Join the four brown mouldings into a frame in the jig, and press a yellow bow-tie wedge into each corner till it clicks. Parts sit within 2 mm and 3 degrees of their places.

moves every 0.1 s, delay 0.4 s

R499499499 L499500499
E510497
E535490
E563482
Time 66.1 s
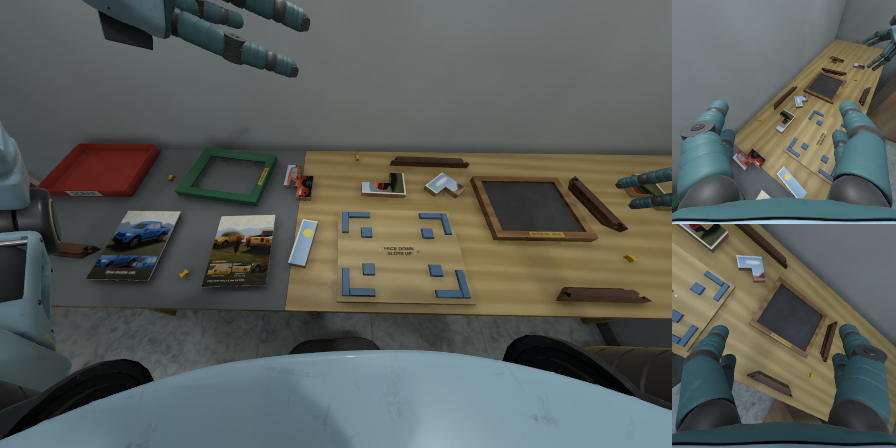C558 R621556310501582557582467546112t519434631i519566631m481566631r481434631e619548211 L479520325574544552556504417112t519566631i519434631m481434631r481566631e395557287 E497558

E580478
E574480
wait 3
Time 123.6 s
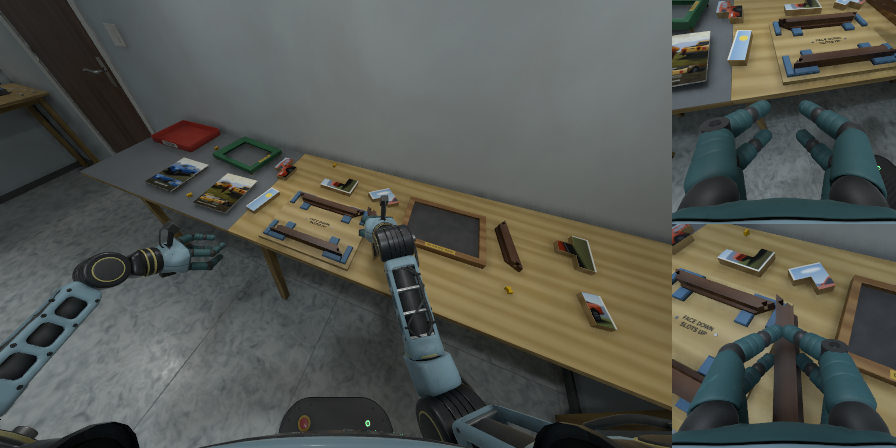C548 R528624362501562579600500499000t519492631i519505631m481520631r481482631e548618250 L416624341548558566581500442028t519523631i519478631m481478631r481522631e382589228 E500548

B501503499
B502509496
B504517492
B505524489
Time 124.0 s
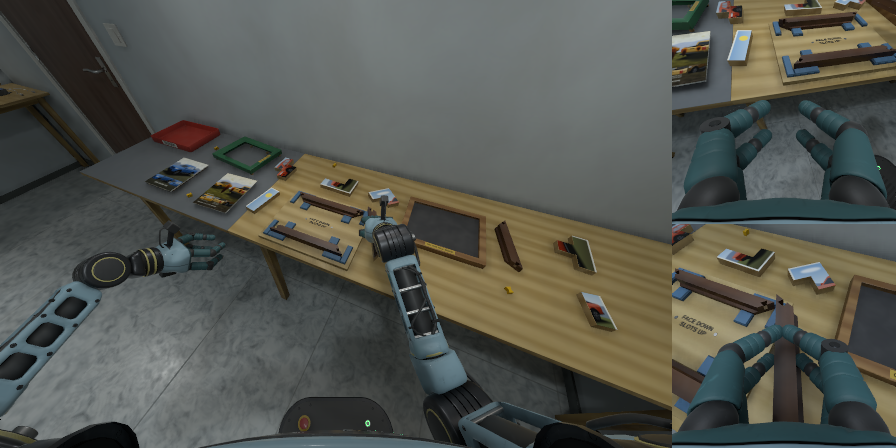C548 R528624362501562579600500499000t519492631i519505631m481520631r481482631e549618250 L416624341548558566581500442028t519523631i519478631m481478631r481522631e382589228 E500548

B507531486
B509537483
B511543479
B512549477
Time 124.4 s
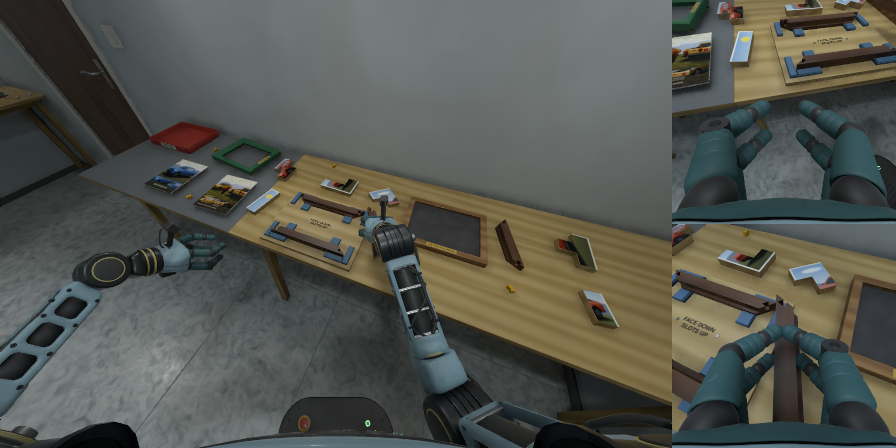C548 R528624362501562579600500499000t519492631i519505631m481520631r481482631e549618251 L415624341547558567581501442028t519523631i519478631m481478631r481522631e382589228 E500548

B513554475
B514558473
B515561471
B515564470
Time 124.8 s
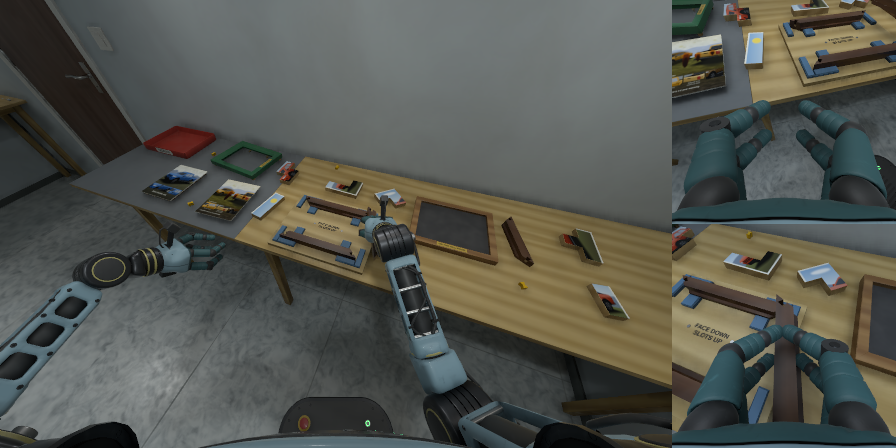C548 R528624362501562579600500499000t519492631i519505631m481520631r481482631e551618251 L415624341547558566581500442028t519523631i519478631m481478631r481522631e384589227 E500548

B516566469
B517567469
B517568468
B517568469
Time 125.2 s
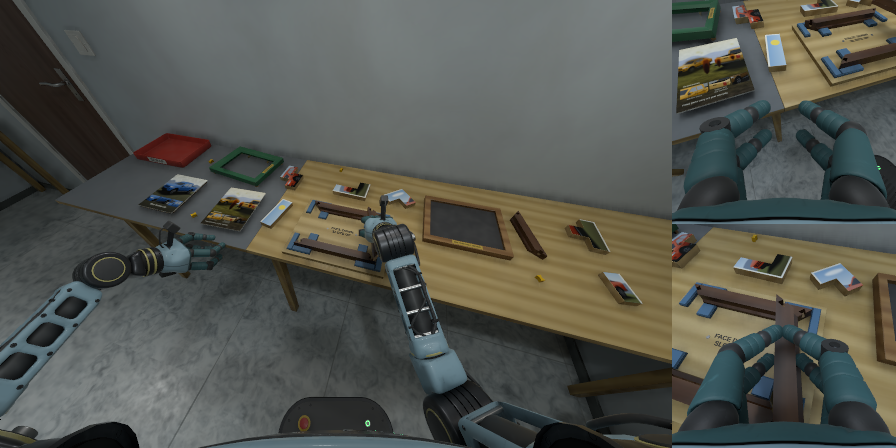C548 R528624362501562579600500499000t519492631i519505631m481520631r481482631e549618251 L416624341548558566581500442028t519523631i519478631m481478631r481522631e382589229 E500548

B516566469
B516564470
B515561471
B514558473
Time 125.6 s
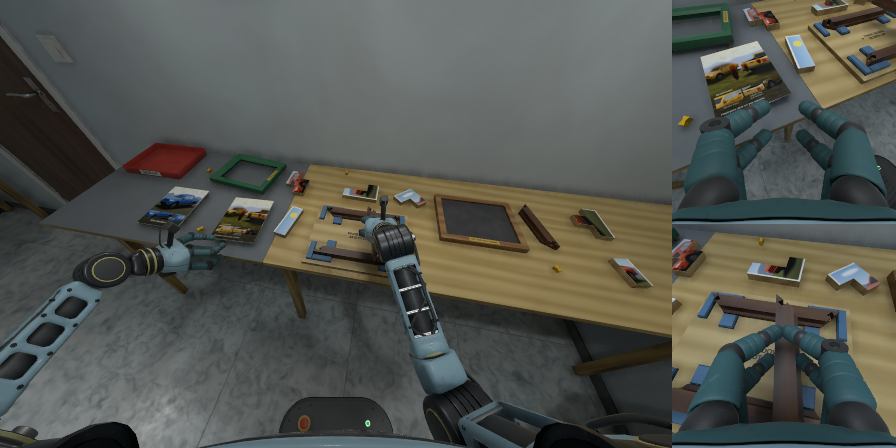C548 R528624362501562579600500499000t519492631i519505631m481520631r481482631e552618250 L416624341548558566581500442028t519523631i519478631m481478631r481522631e386589226 E500548

B513554475
B512549477
B510543480
B509537483
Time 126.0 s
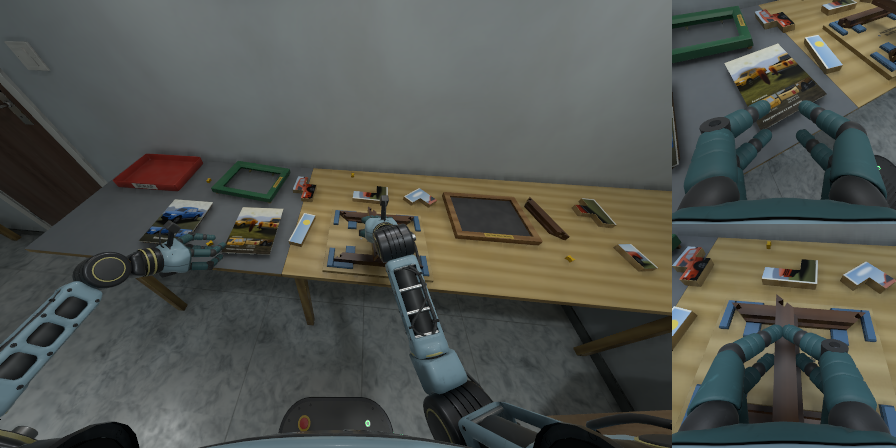C548 R529624362501562579600500499000t519492631i519505631m481520631r481482631e550618250 L416624341548558566581500442028t519523631i519478631m481478631r481522631e383589228 E500548

R502499498500500500500 B507531486
B506524488
B504517492
B502510496
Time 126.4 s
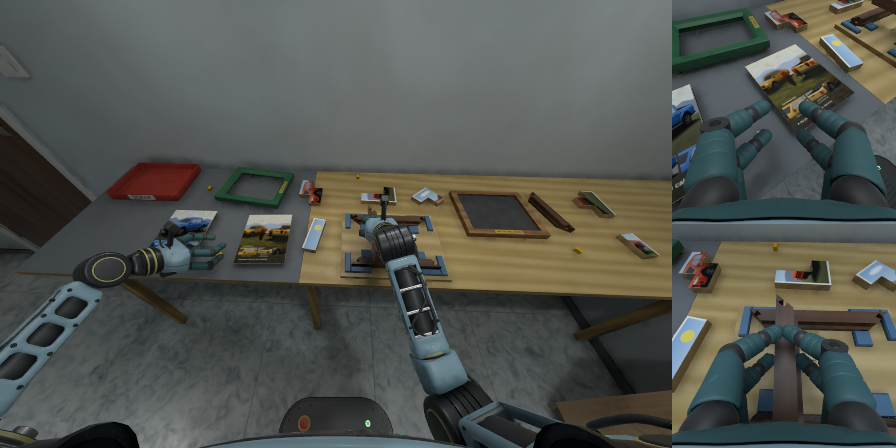C548 R529624362501562579600500499000t519492631i519505631m481520631r481482631e552618250 L416624341548558566581500442028t519523631i519478631m481478631r481522631e385589227 E500548

hold
hold
hold
hold
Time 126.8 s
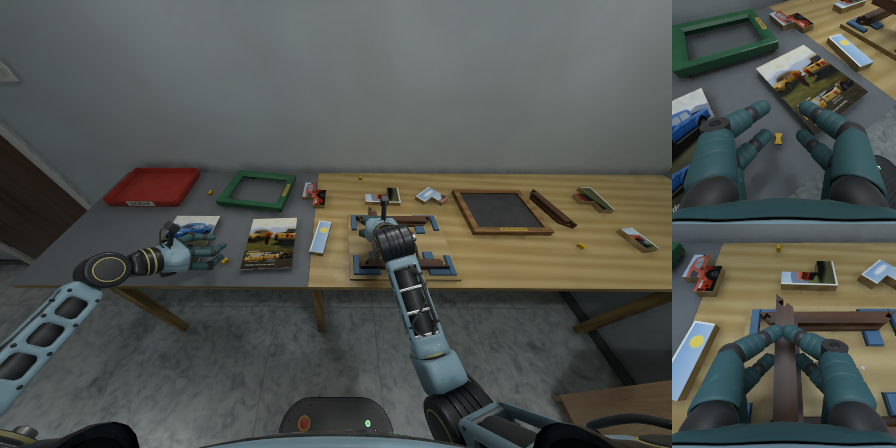C548 R529624362501562579600500499000t519492631i519505631m481520631r481482631e550618250 L416624341548558566581500442028t519523631i519478631m481478631r481522631e383589228 E500548

hold
hold
hold
hold
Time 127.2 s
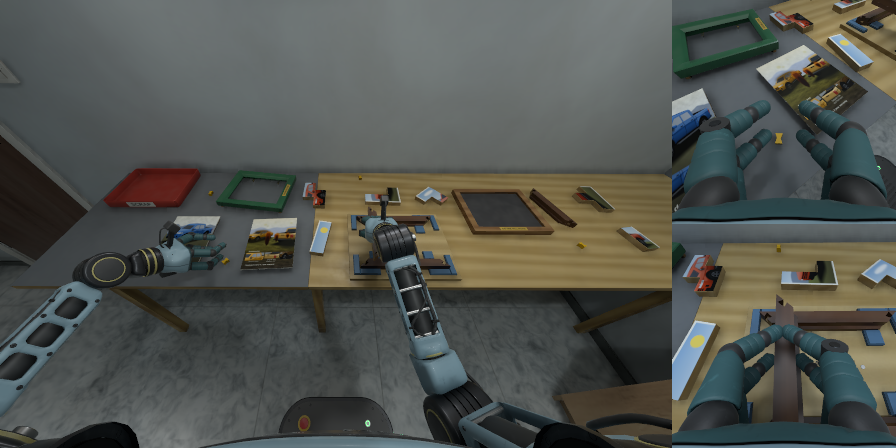C548 R528624362501562579600500499000t519492631i519505631m481520631r481482631e549618250 L416624341547558566581500442028t519523631i519478631m481478631r481522631e382589229 E500548

hold
hold
hold
hold
hold
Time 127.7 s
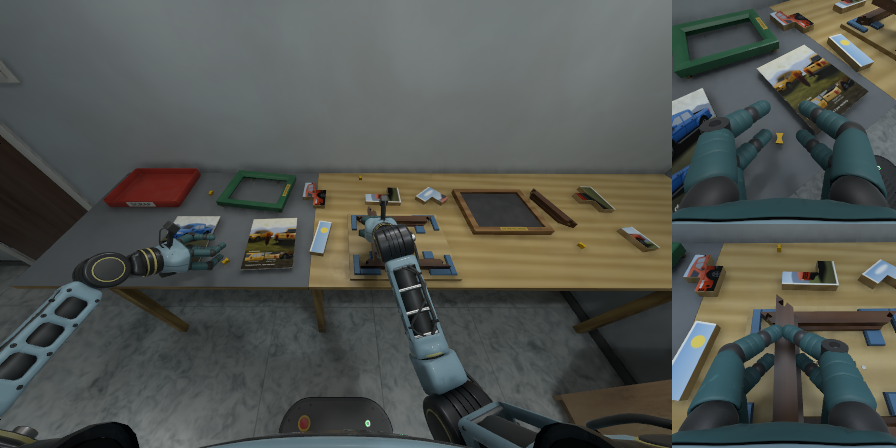C548 R528624362501562579600500499000t519492631i519505631m481520631r481482631e549618250 L416624341548558566581500442028t519523631i519478631m481478631r481522631e382589228 E500548

hold
L501501500t500498500i500502500m500502500r500498500
L501511503500501500500t500496499i500505499m500505499r500495499
L501522506500502500500t500493498i500510497m500510497r500490497
L501530507t500497499i500503499m500504499r500497499
L501531507500502500500t500501500i500498500m500498500r500501500
L502528505t500502501
L502523503i500497501r500503501
L502514501
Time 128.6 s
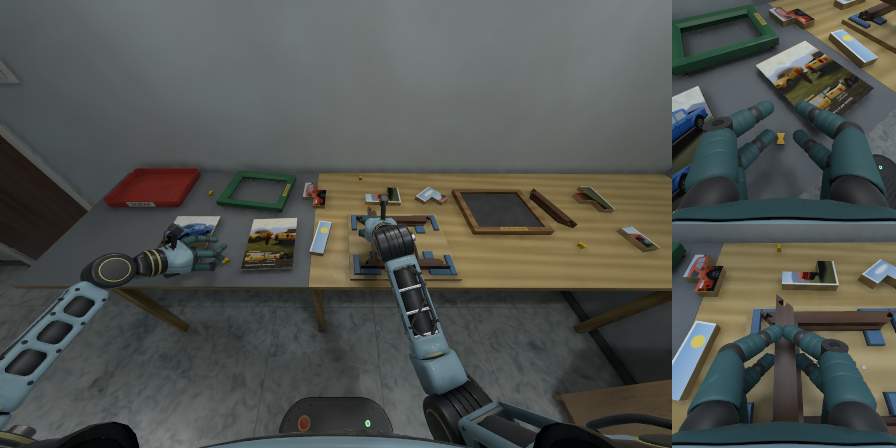C548 R528624362501562579600500499000t519492631i519505631m481520631r481482631e549618250 L416629343549558566580500440018t519518630i519484630m481484630r481517630e383590230 E500548

L501507499
L501501499
Lt500495500i500504500m500504500r500496500
hold
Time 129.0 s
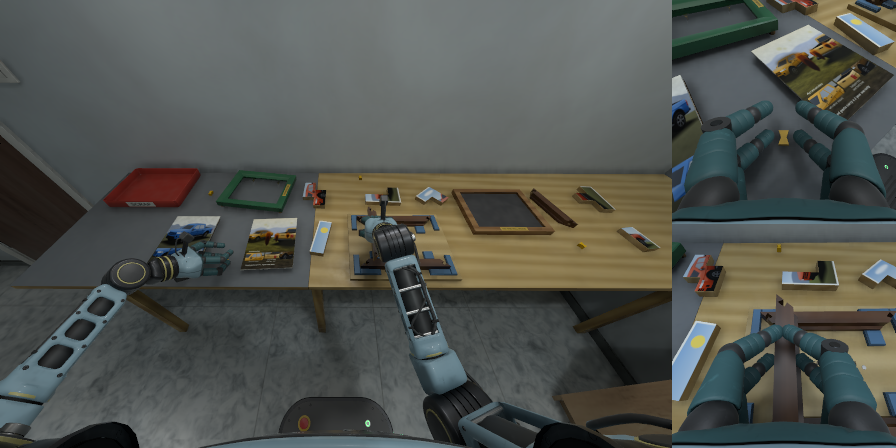C548 R528624362501562579600500499000t519492631i519505631m481520631r481482631e549618250 L416638345550558565579500439023t519519631i519481631m481481630r481519630e386595233 E500548

Lt500495500i500504500
Lt500495500i500504500m500504500r500496500
Lt500495500i500504500r500496500
Lt500495500i500504500m500504500r500496500
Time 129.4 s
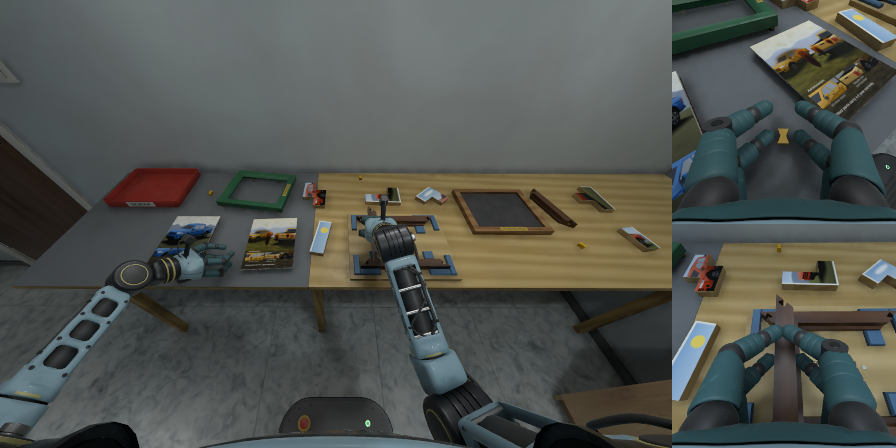C548 R528624362501562579600500499000t519492631i519505631m481520631r481482631e549618250 L416639345550558565580500439019t519517631i519482631m481482631r481518631e387596233 E500548

Lt500495500i500504500r500496500
Lt500495500i500504500m500504500r500496500
Lt500495500i500504500r500496500
Li500504500m500504500r500496500
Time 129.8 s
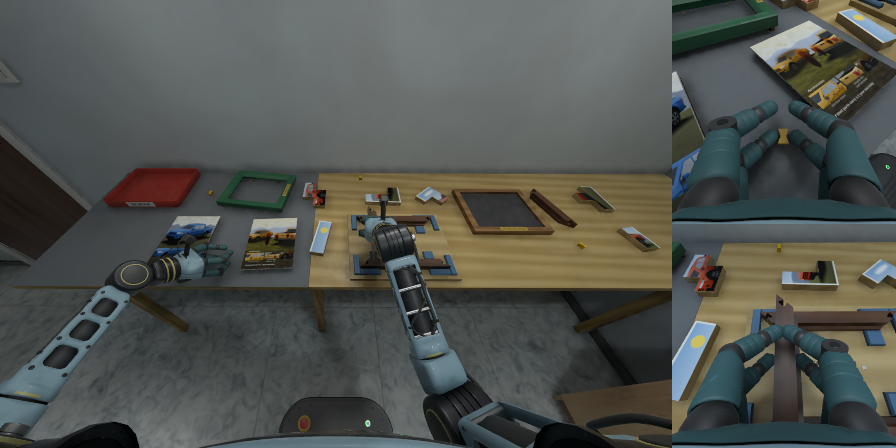C548 R528624362501562579600500499000t519492631i519505631m481520631r481482631e549618250 L416639345550558565580500439009t519511631i519486631m481486631r481514631e387596233 E500548

Li500504500m500499500r500501500
Li500505500
Lt500497499i500503499m500503499r500496499
Lt500496498i500504498m500506498r500493498
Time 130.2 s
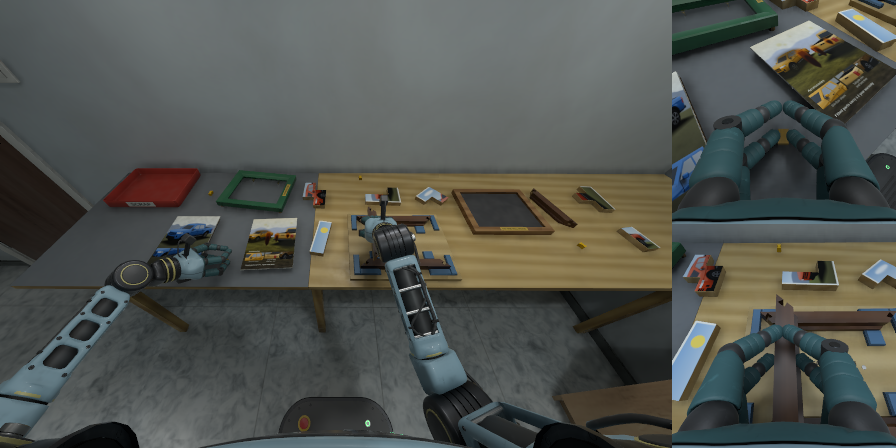C548 R528624362501562579600500499000t519492631i519505631m481520631r481482631e549618250 L416639345550558565580500439000t519505631i519491631m481488631r481510631e387596233 E500548

Li500504497
Lt500496498
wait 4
R489500499 L501488499t500497499
R478502499 L501475499
R474507498 L504459502t500498499
R480511498 L509451507500501500500
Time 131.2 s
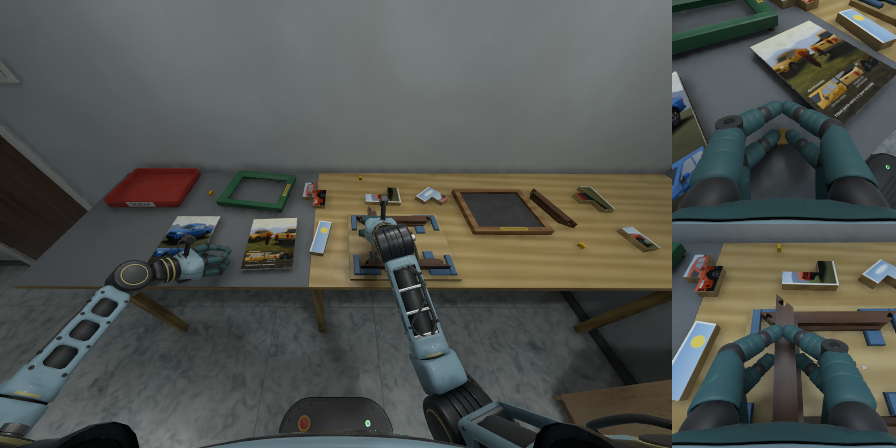C548 R528624362501562579600500499000t519492631i519505631m481520631r481482631e549618250 L416639345550558565580500439000t519504631i519492631m481489631r481509631e387596233 E500548

R489512498 L524452520500504500500
R497509499 L539459533500506500500
L549467542500507500500i500504499
R501502500 L552472545500507500500
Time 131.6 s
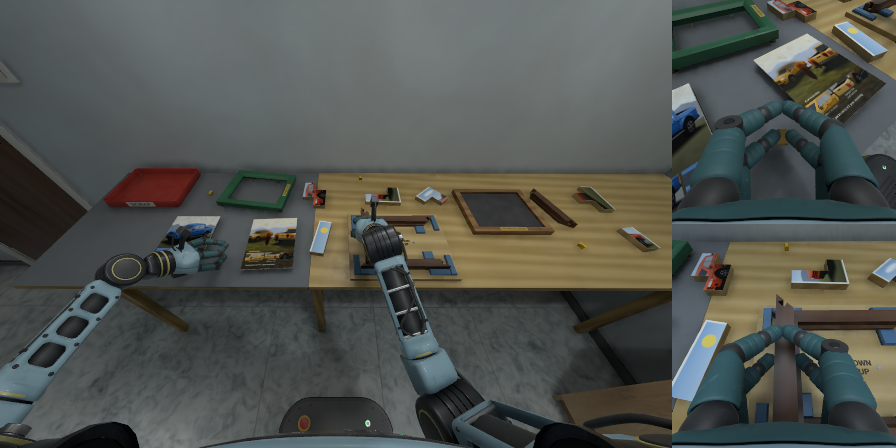C548 R522626362501562579600500499000t519492631i519505631m481520631r481482631e546617251 L417631345549558565580500440000t519504631i519492631m481489631r481509631e385593233 E500548

L549475542500506500500
L544478537501506500500i500504498
L535482529501505500500
L527487521
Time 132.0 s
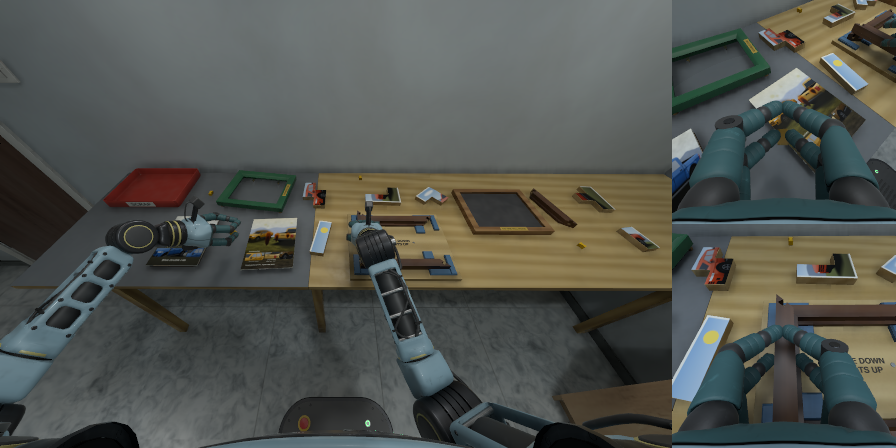C548 R520629362501562579600500499000t519492631i519505631m481520631r481482631e545617250 L429617356553558562576500435000t519504631i519492631m481489631r481509631e384591245 E500548

L516492512
hold
L503498500
hold
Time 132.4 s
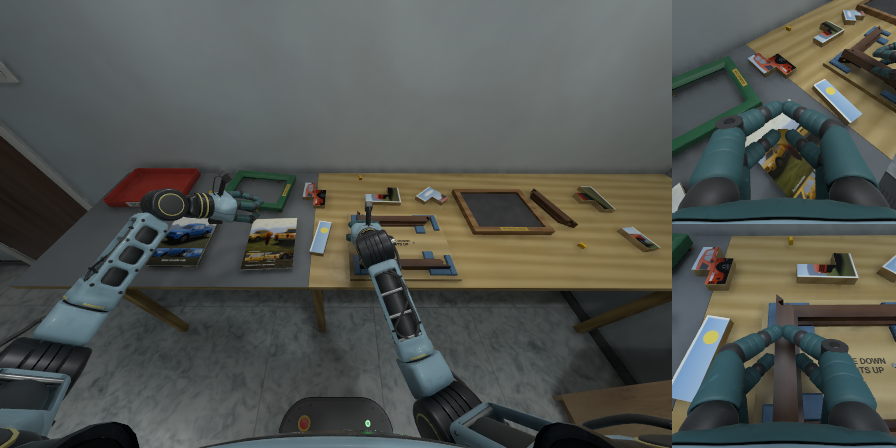C548 R520629362501562579600500499000t519492631i519505631m481520631r481482631e544617249 L443610369557558558571500430000t519505631i519492631m481489631r481509631e392593262 E500548

Lt500498499
R501500499
Li500503499
hold
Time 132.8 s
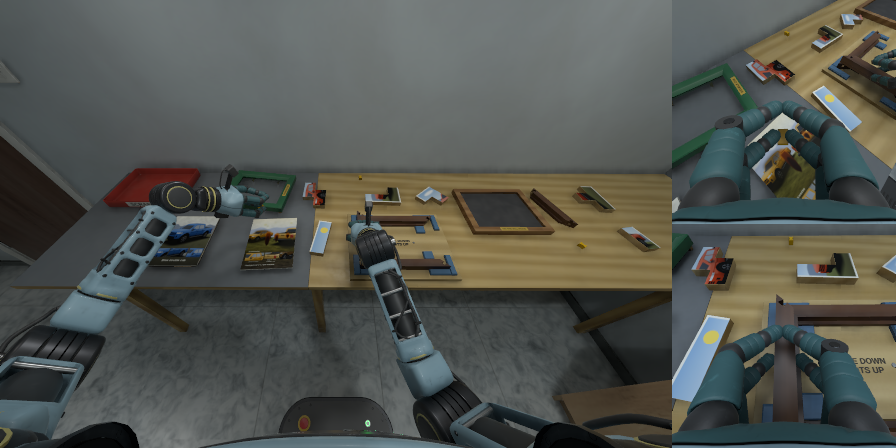C548 R520629362501562579600500499000t519492631i519505631m481520631r481482631e544617249 L446609371558558558571500429000t519504631i519492631m481489631r481509631e395593267 E500548

R502500499
hold
Li500503498
hold
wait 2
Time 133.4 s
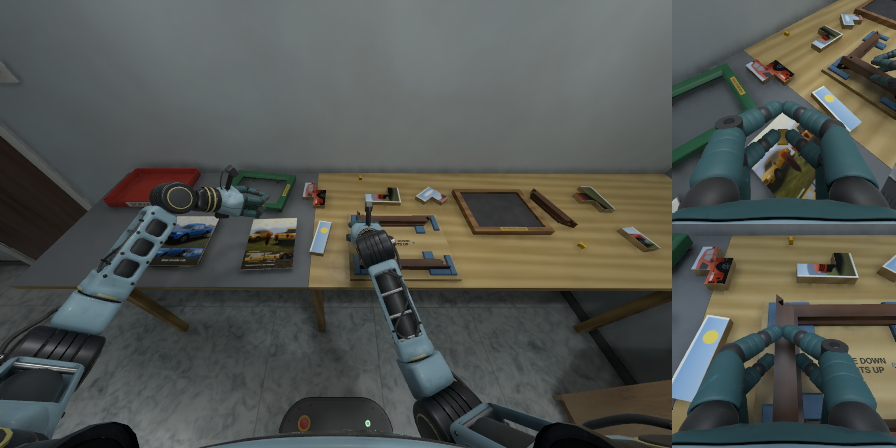C548 R520629362501562579600500499000t519492631i519505631m481520631r481482631e544617249 L446609371558558558571500429000t519505631i519491631m481489631r481509631e395593267 E500548

R501501499
R500504500
R501507500499500500500
R501508500
R502507499
R502506499
R502506498
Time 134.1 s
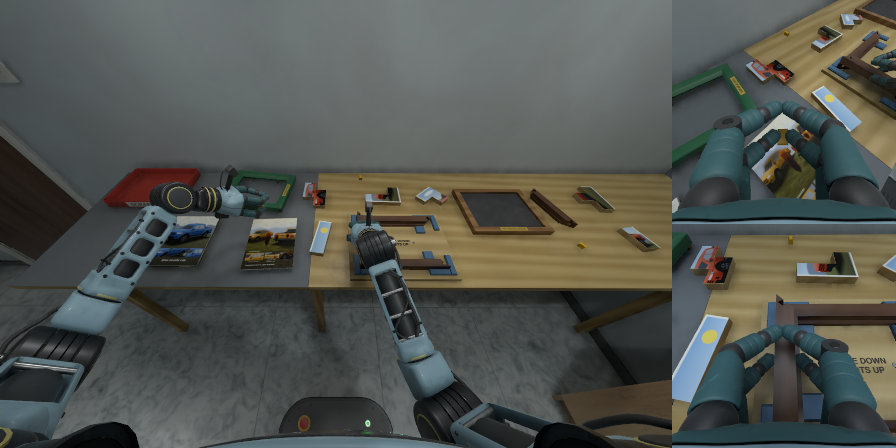C548 R520629362501562579600500499000t519492631i519505631m481520631r481482631e545617249 L446609371558558558571500429000t519504631i519491630m481489631r481509631e395593267 E500548

R501507499
R501506499
R501505499
R501503498
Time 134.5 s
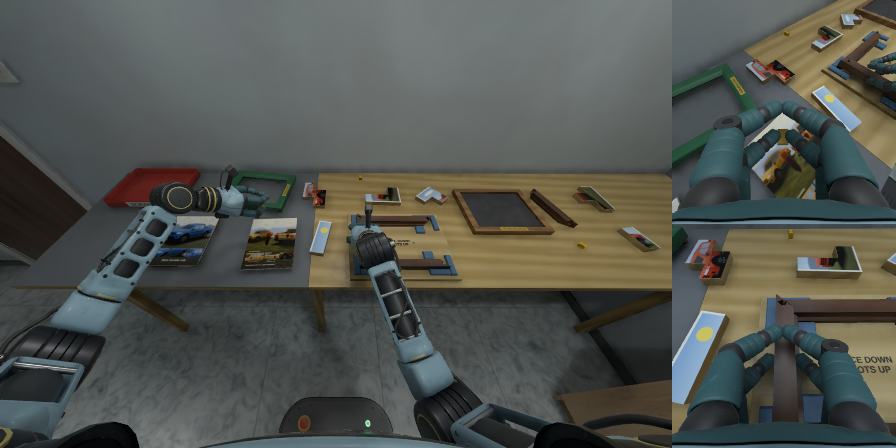C548 R520632362501563578600500499000t519492631i519505631m481520631r481482631e545617249 L446609371558558558571500429000t519504631i519491630m481489631r481509631e395593267 E500548

R501502497
R501501499
R501501500
R501501501
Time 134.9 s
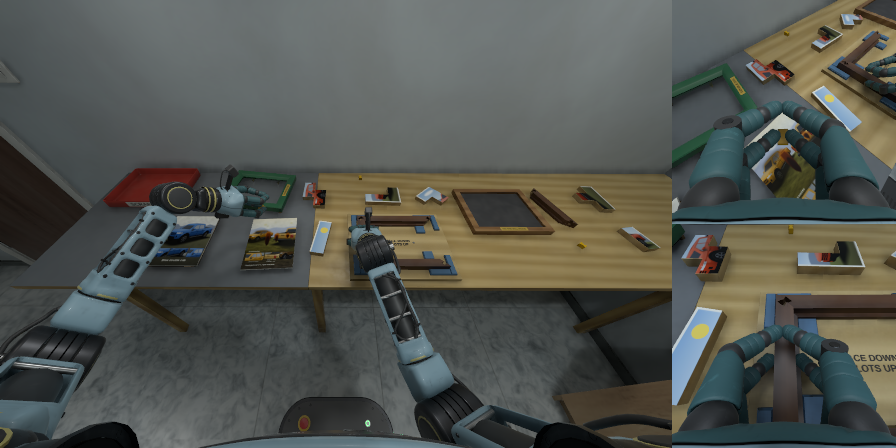C548 R520635362501563578600500499000t519492631i519505631m481520631r481482631e545617248 L446609371558558558571500429000t519504631i519491630m481489631r481509631e395593267 E500548

Li500504499
hold
hold
hold
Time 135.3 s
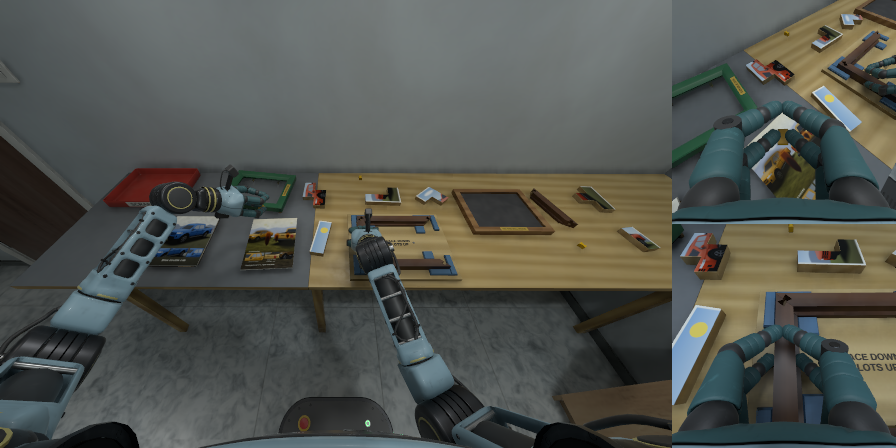C548 R520635362501563578600500499000t519492631i519505631m481520631r481482631e545618248 L446609371558558558571500429000t519504631i519491630m481489631r481509631e395593267 E500548

Rt500501500i500499499m500496499r500504499
Rt500494500i500507500m500499499r500500499
Rt500487501i500516501m500503500r500495500
Rt500485500i500518500m500504500r500494500
Ri500514500m500504500r500494500
Rr500497500
hold
